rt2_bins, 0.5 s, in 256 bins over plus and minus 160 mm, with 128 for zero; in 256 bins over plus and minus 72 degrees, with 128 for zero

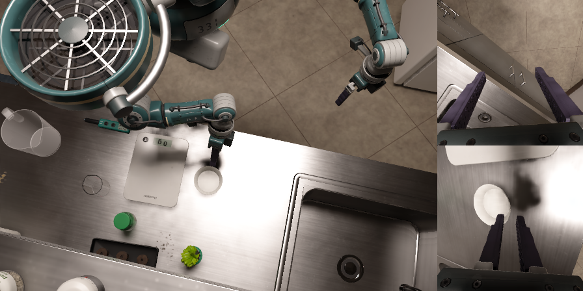R 326 -122 63, 26 -31 -92, -59 70 -40, 19. L 397 296 175, 0 0 -100, 0 100 0, 80. Camera 524 -222 1123, -21 12 -97, 54 84 -1

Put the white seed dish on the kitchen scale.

0 132 123 116 128 128 128 193 128 128 128 128 128 128 0
